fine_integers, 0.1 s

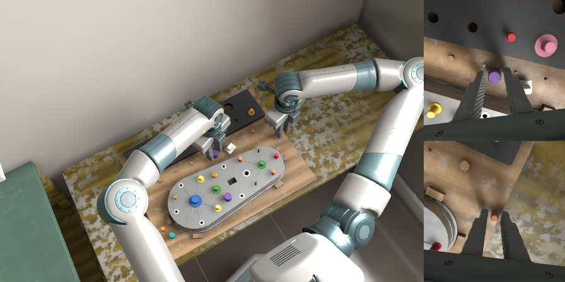R 418 -390 36, 0 0 -100, 0 -100 0, 22. L 521 -182 36, 0 0 -100, 13 -99 0, 32. Base. Camera 37 157 1292, 37 -26 -89, -69 -72 -8
41833,-38972,3647,31412,-57,-50,2240,52122,-18156,3627,31351,1976,-8,3218,0,0,0

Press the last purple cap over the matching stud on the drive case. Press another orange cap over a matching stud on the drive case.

41788,-38966,3333,31401,-53,-16,2240,52061,-18207,3323,31338,1970,-3,3218,-1,1,-1
